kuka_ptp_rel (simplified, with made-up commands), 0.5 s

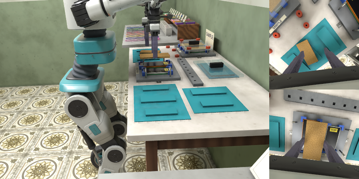R joints 105 3 -104 102 -77 75 95, 343 50 90, 0 -1 -100, 1 -100 1, 76. L joints 111 81 -113 127 -89 86 13, 340 347 88, 0 0 -100, -53 -85 0, 81. Torso joints 347. Base. Camera 247 -1225 437, -2 92 -40, 100 0 -5

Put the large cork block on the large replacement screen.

R: PTP_REL {A1 -2.50, A2 -4.66, A3 -3.12, A4 -4.47, A5 -1.71, A6 -2.96, A7 0.14}
R: GRIP(71.8)
L: PTP_REL {A1 -3.42, A2 5.00, A3 -1.91, A4 -4.41, A5 -3.93, A6 -3.01, A7 7.31}
